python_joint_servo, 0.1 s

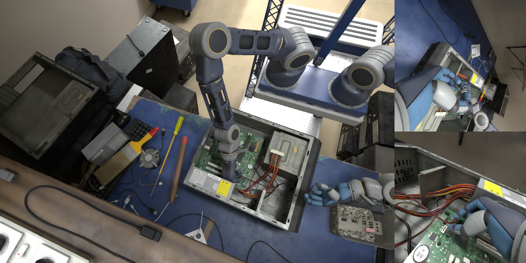R joints 57 59 44 122 -18 -15 -4, 677 -173 37, 4 50 -87, 100 -8 0, 4, tips 12 25 105, 16 46 106, 6 37 53, -8 36 47. L joints 59 56 67 118 37 23 33, 681 22 241, 4 -99 11, -49 7 87, 15, tips 14 -20 90, 14 -59 91, 5 -37 63, -8 -34 56. Torso joints 500. Camera 854 -217 959, -31 -19 -93, -36 93 -7
right.servo_j([0.990, 1.029, 0.776, 2.132, -0.311, -0.260, -0.078])
right.gripper.move(0.004)
right.move_thumb(0.012, 0.025, 0.105)
right.move_index(0.016, 0.046, 0.106)
right.move_middle(0.006, 0.037, 0.053)
right.move_ring(-0.008, 0.036, 0.047)
left.servo_j([1.033, 0.971, 1.163, 2.052, 0.648, 0.401, 0.571])
left.gripper.move(0.015)
left.move_thumb(0.014, -0.020, 0.090)
left.move_index(0.014, -0.059, 0.091)
left.move_middle(0.005, -0.037, 0.063)
left.move_ring(-0.008, -0.034, 0.056)
torso.move(0.500)

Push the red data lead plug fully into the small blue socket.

right.servo_j([0.985, 1.039, 0.770, 2.126, -0.314, -0.264, -0.081])
right.gripper.move(0.000)
right.move_thumb(0.014, 0.043, 0.099)
right.move_index(0.016, 0.031, 0.099)
right.move_ring(-0.008, 0.037, 0.047)
left.move_index(0.014, -0.059, 0.092)
left.move_ring(-0.008, -0.033, 0.055)
